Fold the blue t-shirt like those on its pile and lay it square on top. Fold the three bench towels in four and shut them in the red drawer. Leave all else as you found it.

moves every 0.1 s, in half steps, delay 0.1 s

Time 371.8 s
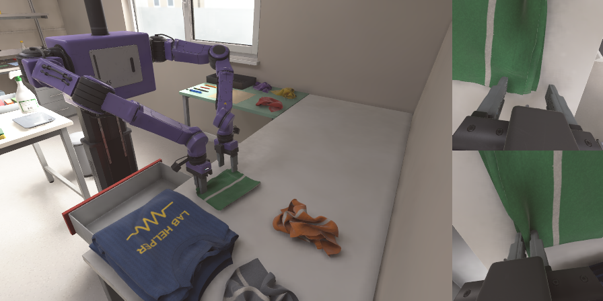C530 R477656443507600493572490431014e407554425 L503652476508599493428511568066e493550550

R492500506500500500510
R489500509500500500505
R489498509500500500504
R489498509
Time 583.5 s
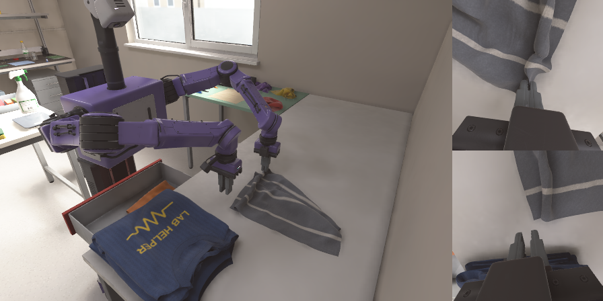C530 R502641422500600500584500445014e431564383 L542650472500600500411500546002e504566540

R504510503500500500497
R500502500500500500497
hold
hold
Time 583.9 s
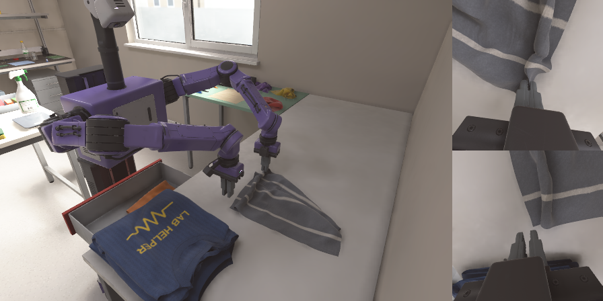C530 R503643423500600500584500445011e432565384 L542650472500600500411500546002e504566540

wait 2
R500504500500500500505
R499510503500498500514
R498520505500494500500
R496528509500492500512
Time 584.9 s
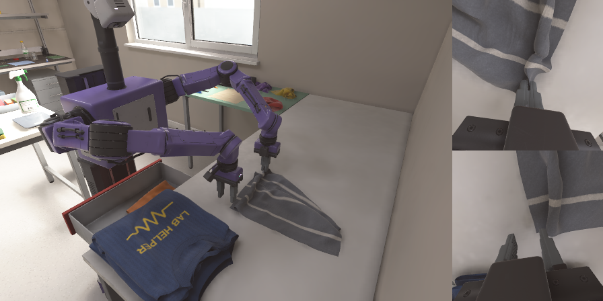C530 R502650425500600500587500451040e433569384 L542650472500600500411500546002e504566540

R500530500
R498526501 L498500501
R488520507 L491500505
R475514516 L482500512500502500500
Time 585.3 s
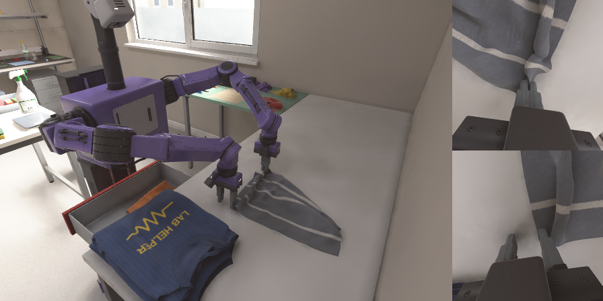C530 R502655425500600500588500452040e434572384 L542650472500600500411500546002e504566540

R461506524e492492490 L473498522500504500500
R452502529e489488488 L469498526500506500500
R449502532e489490488 L467500527
R449502532 L466502526500504500500
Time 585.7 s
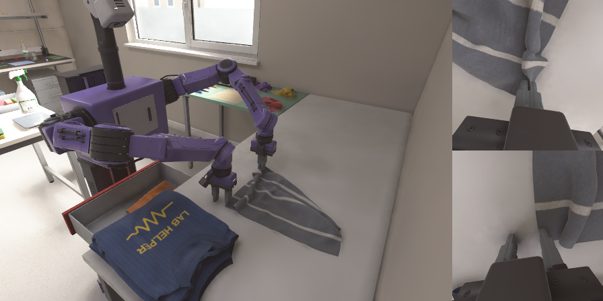C530 R495656429500600500588500452040e432569382 L538650475500600500413500548002e502564546

R448502533 L464500526500504500500
R448502531 L465500528500506500500
R452498529 L469498526
R461492524 L473500522501504502500
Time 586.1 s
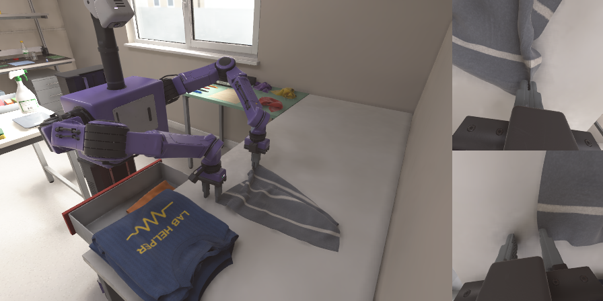C530 R486656435500600500588499452040e431566382 L531650480500600500414500551002e501563552

R480482513 L483500514
R498474501
R521474488e496496497
R535480481e502506499
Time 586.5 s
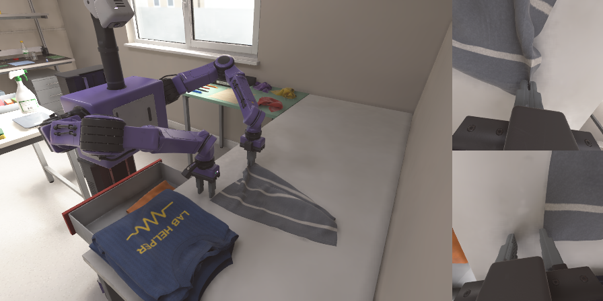C530 R483653437500600500588500452040e430563382 L528650482500600500415500552002e500563554

R540486478e505512502
R539490479e506510503
R530492484
R522494490
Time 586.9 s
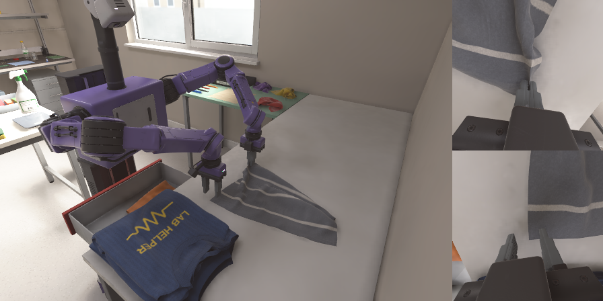C530 R490651433500600500588500452040e431565382 L529650482499600500415499552002e500563554

hold
hold
hold
R504504495499504498500
R509506491500508500500
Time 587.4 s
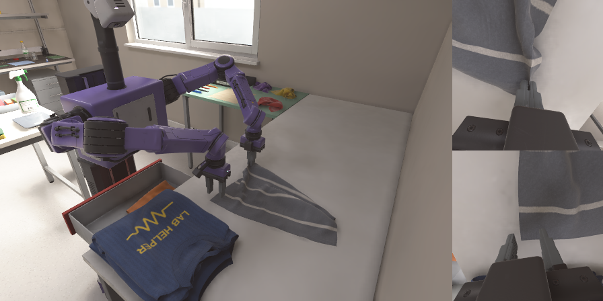C530 R492650432500600500588500452040e431565382 L529650482499600500415500552002e500563554

R513512486500514500500
R515516485500518500500
R512520489500518500500
R508520493500516500500
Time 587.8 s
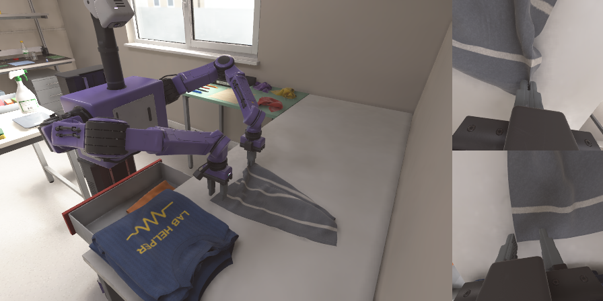C530 R494652430500600500583500445040e432567383 L529650482499600500415500552002e500563554

R505520497
R502518499
R500514500500502500500
R499508498
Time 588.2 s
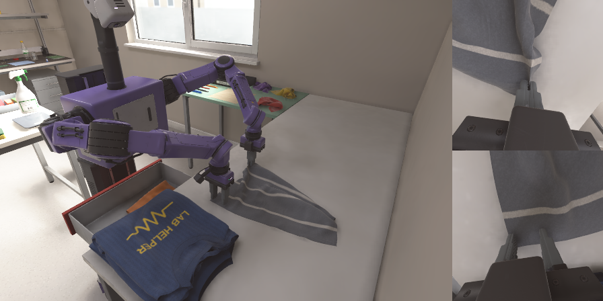C530 R495656429500600500580500440040e433568384 L529650482499600500415500552002e500563554

R499504498
hold
hold
R500502500500500500493
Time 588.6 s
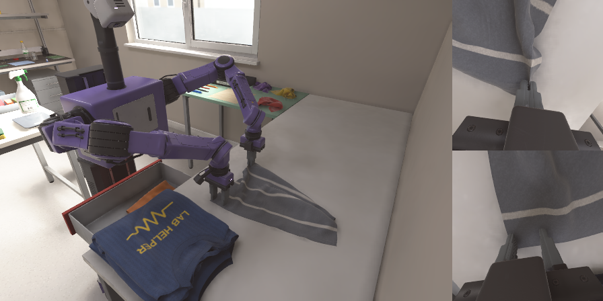C530 R495656429500600500580500440039e433568384 L529650482500600500415500552002e500563554

hold
hold
hold
R499502498500500500495
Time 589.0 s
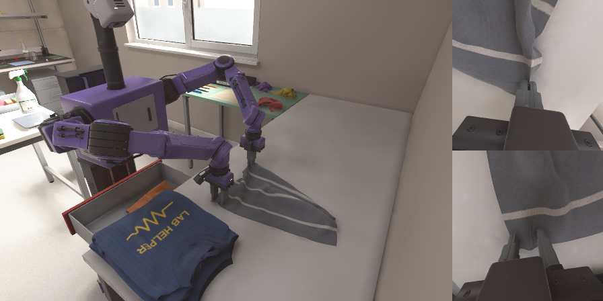C530 R495656429500600500580500440033e433568384 L529650482500600500415500552002e500563554

hold
hold
hold
R500504500500500500494
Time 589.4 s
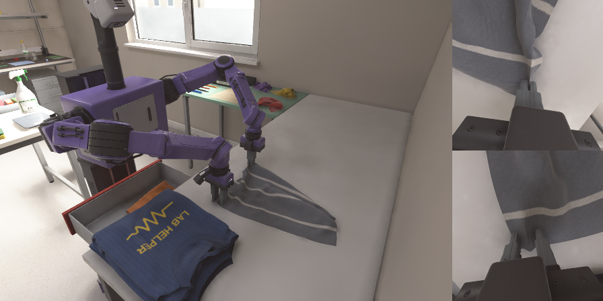C530 R495656429500600500580500440028e433568384 L529650482499600500415500552002e500563554

hold
hold
hold
R500502500500500500494
hold
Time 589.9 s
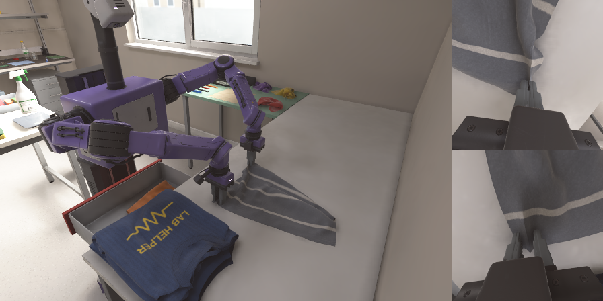C530 R495656429500600500580500440016e433568384 L529650482500600500415500552002e500563554

hold
hold
R499504498500500500494
hold
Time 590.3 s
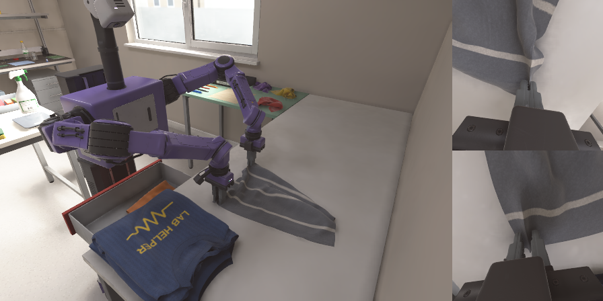C530 R495656429500600500580500440010e433568384 L529650482500600500415500552002e500563554

hold
hold
R500502500500500500497
hold
hold
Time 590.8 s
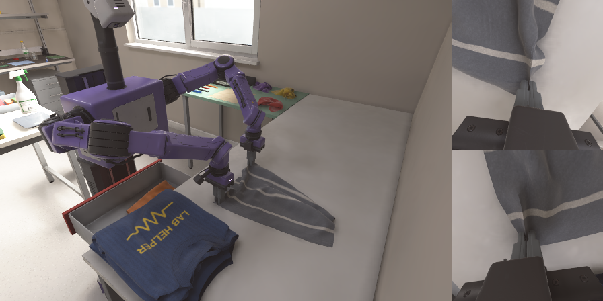C530 R495656429500600500580500440005e433568384 L529650482500600500415500552002e500563554

hold
R499504498500500500495
hold
hold
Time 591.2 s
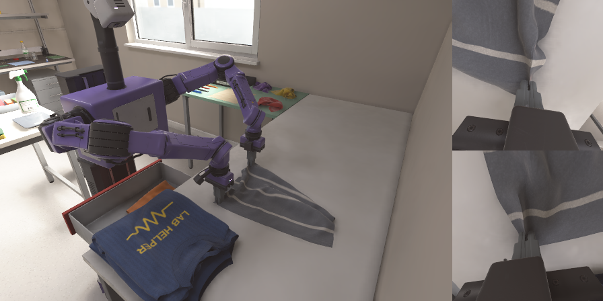C530 R495656429500600500580500440003e433568384 L529650482500600500415500552002e500563554

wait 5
R501492497500498500500e498502496 L501494497499502498500
R502478495e494496494 L504486495
R504456491500496500500e493486495 L510472492500502500500
R505438488500494500500e487474493 L512462489500502500500
R507424484500492500500e485468494 L516450484500504500500
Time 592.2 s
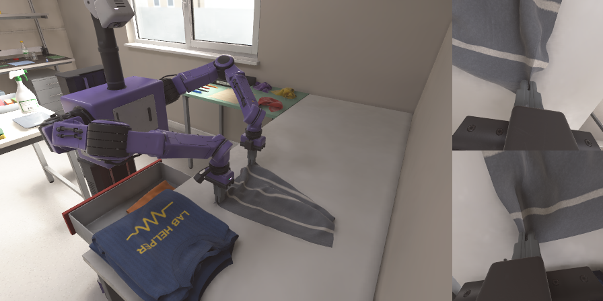C530 R496652428500600500581500441003e431566382 L530647482500600500415500553002e500561554

R512416480500492500500e484468495 L518444479500506500500
R516414475e485468497 L522436474
R517414472e486470499 L525432470502504499500
R519416469e487470501 L528426468
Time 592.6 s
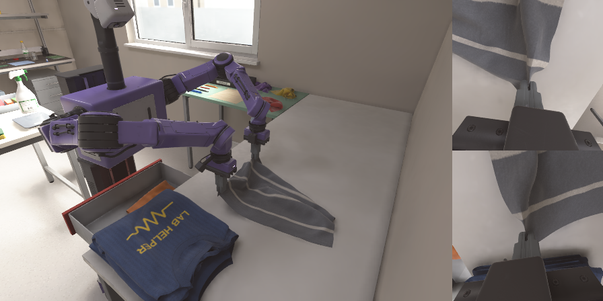C530 R498637425500600500583500444003e428560382 L533637478500600500417500555002e499558550

R520418466500502500500e490474503 L530422463500504500500
R524420461 L531420460
R525422459500504500500 L531420458500504500500
R526422460 L531418458e497482449
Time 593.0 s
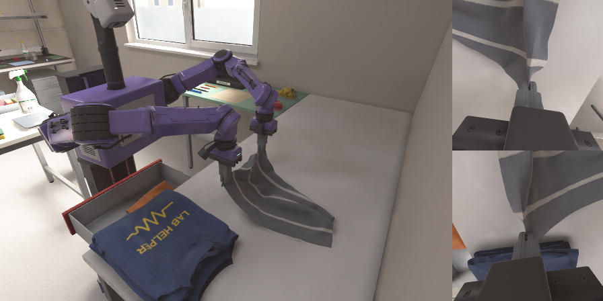C530 R502622418500600500582500443003e426555382 L539623471500600500418500557002e499553543

R526422460 L532416459
R527420462498502501500 L532416462500502500500
R526418465 L531418465
R527416467e510488526 L529418466
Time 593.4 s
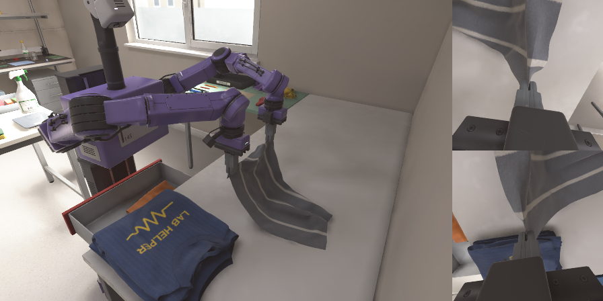C530 R507608411500600500582500442003e427551386 L544608464500600500418499558002e498550532

R526418468 L528418468
R525424470 L525422470
R522432474 L522432474
R516446480 L517448481
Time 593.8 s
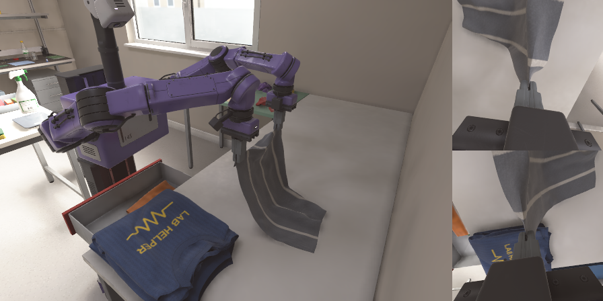C530 R511594406500600500581500442003e430550392 L549593459499600500419499558002e496548521

R513460486 L512462489
R507478492 L506478494
hold
hold
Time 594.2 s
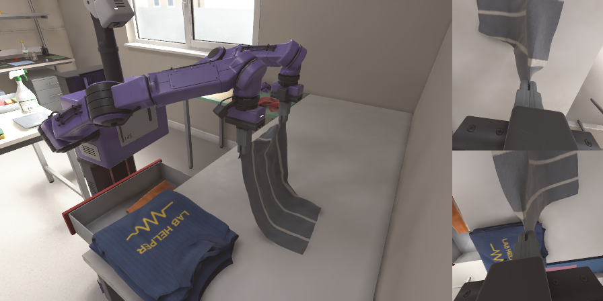C530 R513587403500600500581500442003e432549395 L551587456500600500419500558002e494548516

hold
R500498500 L500498500
R500490500e500492496 L500490500e504494503
R500478500e500480496 L500478500e504482503
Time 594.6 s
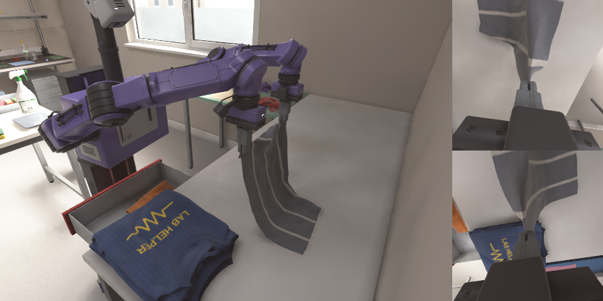C530 R513587403500600500581500442003e432549395 L551587456500600500419500558002e495548516

R498464501e498464496 L500464500e502466504
R498452501e498454501 L500452500e500454500
R498440501e499446503 L500440500e498446496
R500432500e501442506 L500432500e497442495
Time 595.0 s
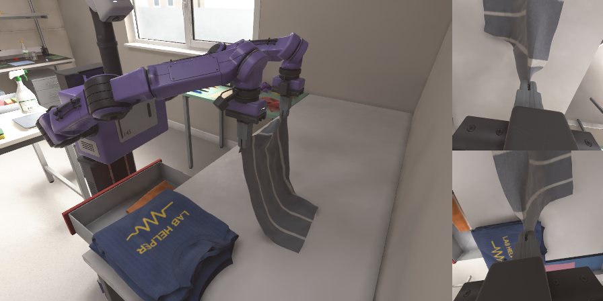C530 R513580403500600500581500442003e432542395 L552580457500600500418500558002e495541516

R500438500e500442504 L498438501e497442499
R500440500e499444503 L498440501e497444499
R500446500e500446500 L500446500e500446500
R500446500e499446498 L500446500e500446500
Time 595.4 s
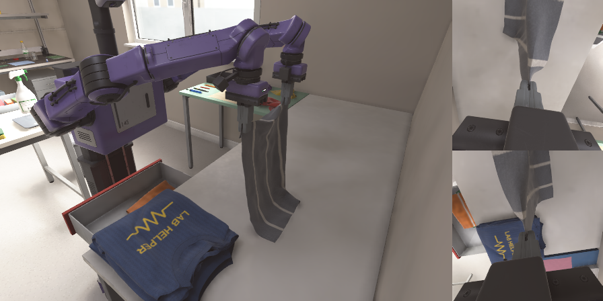C530 R513567403500600500581500442003e432532396 L552567457500600500418500558002e494531515

R500446500e499446498 L500446500e500446500
R500446500e499446498 L500446500e501446502
R500446500e499444498 L500444500e501446502
R500446500e499444498 L500446500e501446502
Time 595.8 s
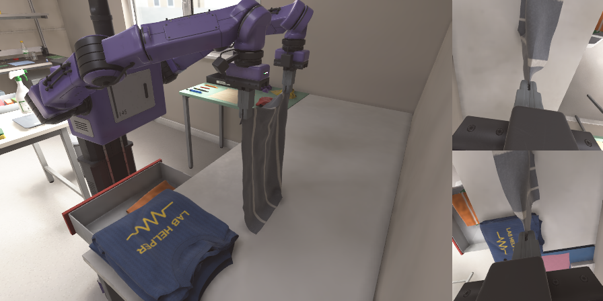C530 R513559403500600500581500442003e432522396 L552559456500600500418500558002e495521515

R500444500e498444501 L500444500e498444501
R500444500e497444499 L500446500e498444501
R498448501e499446498 L499448498e499444503
R498456501e496448493 L498456501e502448508
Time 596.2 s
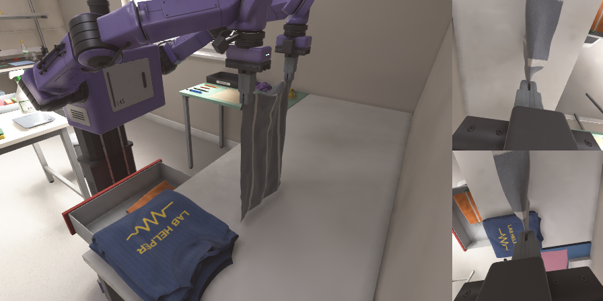C530 R513549403500600500581500442003e432512396 L552549456500600500418500558002e495511515

R500468500e498460492 L498468501e502460508
Re498480496 L500484500
hold
hold
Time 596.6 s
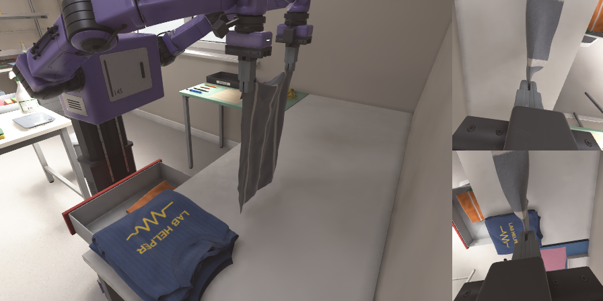C530 R513544403500600500581500442003e432507395 L551544457500600500418500558002e495506516

hold
hold
hold
hold
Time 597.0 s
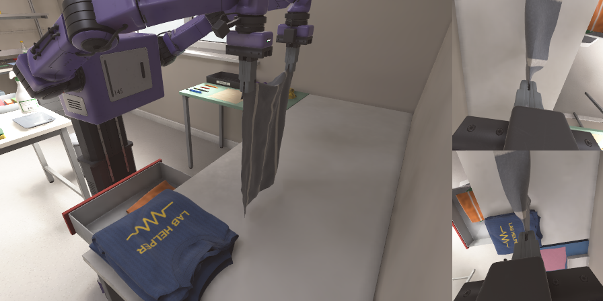C530 R513544403500600500581500442003e432507395 L552544456500600500418500558002e495506516

R505504497 L505502497
R510510492 L511510494
R515520490 L517520493
R516526487 L518526492
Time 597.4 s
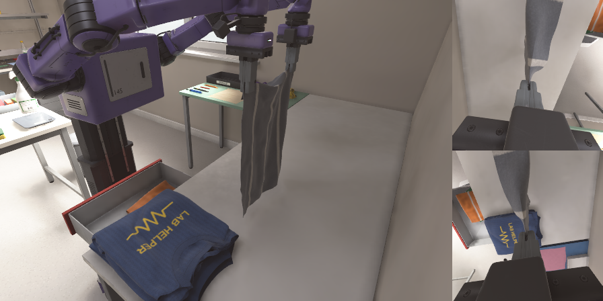C530 R515546402500600500581500442003e433508396 L553546456500600500418500558002e495508514

R513532491501500497500 L515532494499502498500
R507536496 L508534498
R490536508 L492534511
R472536520 L473534522
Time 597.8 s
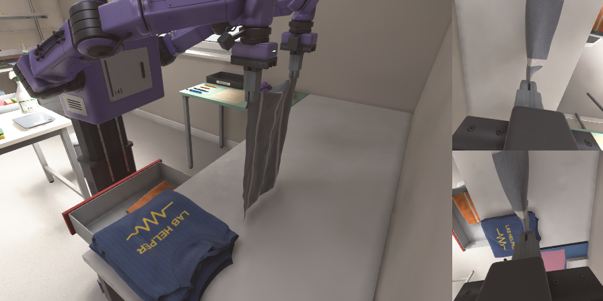C530 R517551401501600500581500442003e433510394 L555551455500600500419500559002e496509515

R452534533 L454534537
R439534543 L439536543
R437536546e459488454 L436536545
R439540543 L439540543
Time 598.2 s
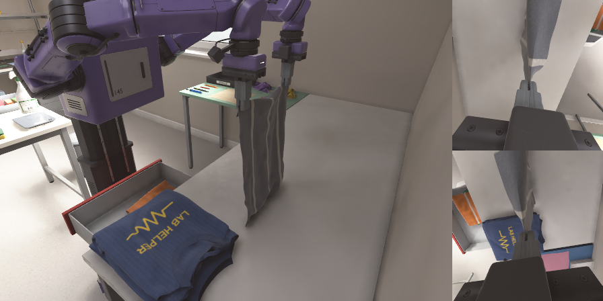C530 R508558407501600500581499442003e425507385 L547558461501600500419501558002e497505531

R444544540 L443544541e499502573
R446546539 L446548539
R446548539 L444550540
R444548540 L445548542
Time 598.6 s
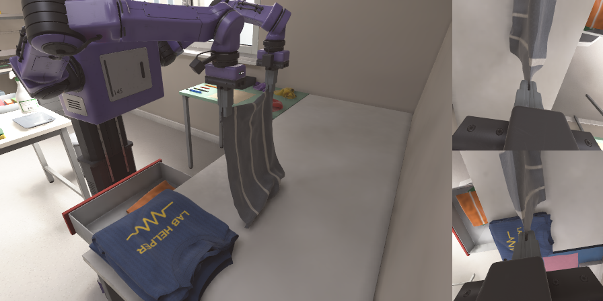C530 R498566414501600500581499442003e420506380 L537566468501600500419501559002e496506543

R444550540501498502500 L444550540
R444552540e489508483 L446550539501500502500
R446554539503500505500e493514483 L448554538503500505500
R448556538504500507500 L450556537504500507500
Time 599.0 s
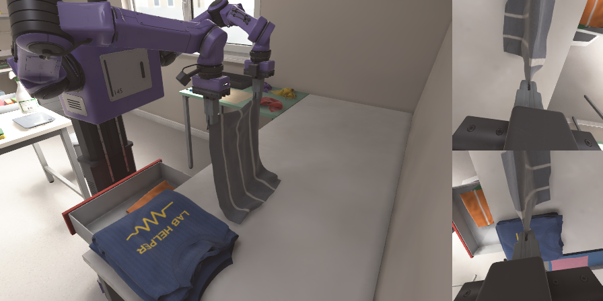C530 R488575421501600500582500442003e418507377 L527575475501600500419501558002e495507553

R450558537506500506500 L450558537504500507500
R450560537506500506500 L450558537506500506500e501524531
R449560535506500506500 L450558537506500506500
R450558534504500507500 L450560537507500508500
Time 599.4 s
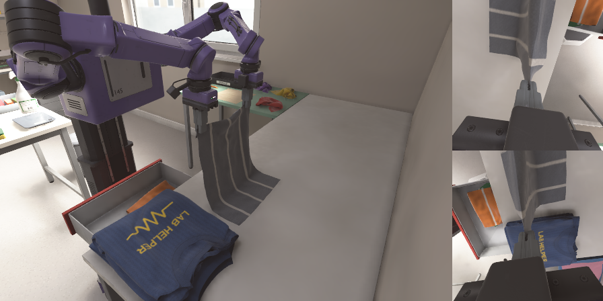C530 R479586428497600503581504442003e418510375 L518585482497600502419496558002e495511559

R452556533504500507500 L451558536505500509500
R453556535505500509500e511526494 L452556533504500507500
R453554535507500508500e511526494 L453552535506500506500
R453550535507500508500e511526496 L452550533507500508500
